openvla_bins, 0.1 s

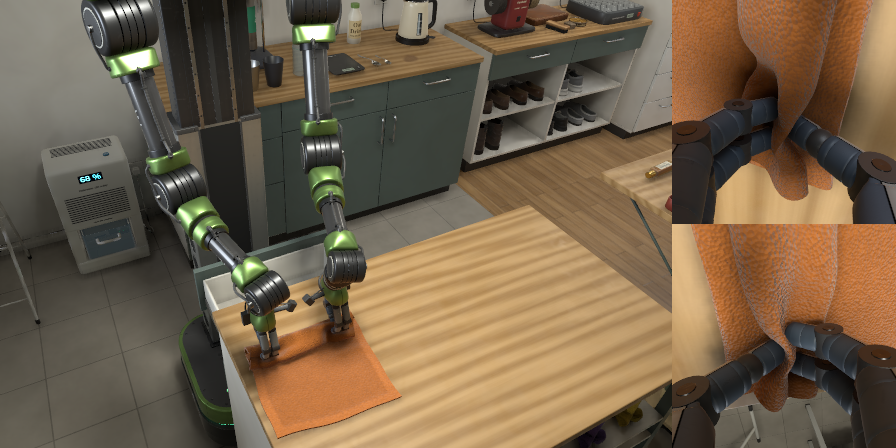R -169 305 1329, 4 85 52, 45 45 -77, 0, tips 0 -8 142, 12 9 145, -12 9 145. L 0 255 1398, 4 85 52, -45 -44 77, 3, tips 0 9 144, 12 -11 146, -12 -11 146. Base. Camera 1901, 2 -78 -62

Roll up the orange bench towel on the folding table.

127 127 130 128 128 128 0 128 128 128 128 128 128 128 128 128 127 127 130 128 128 128 0 128 128 128 128 128 128 128 128 128 128 128 128
